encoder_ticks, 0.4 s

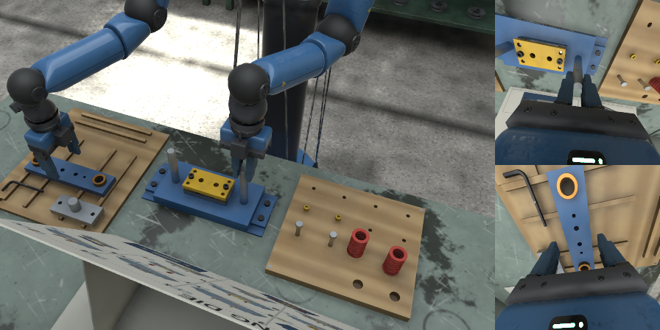R joints 26 25 68 0 -93 -107, 533 -433 60, -1 0 -100, -99 14 1, 73. L joints -27 18 88 -2 -100 19, 515 1 116, 10 -1 -99, 13 99 0, 19. Torso joints 825. Base. Camera 1111 138 842, -64 -14 -75, -22 98 1
2339,2327,2826,2046,987,827,73,1738,2252,3052,2024,905,2266,19,825,0,0,2048

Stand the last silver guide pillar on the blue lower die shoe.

2339,2327,2827,2046,986,827,73,1738,2250,3038,2025,920,2267,0,825,0,0,2048
